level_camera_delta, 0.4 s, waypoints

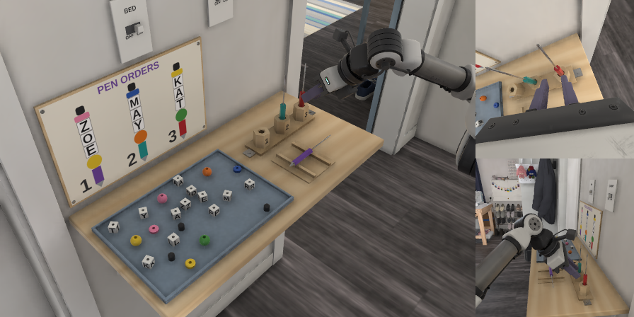R 174 576 912, -52 74 42, 74 15 66, 26. Camera 670, 0 65 76, 100 1 0

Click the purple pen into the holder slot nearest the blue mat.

R489507447420541519500
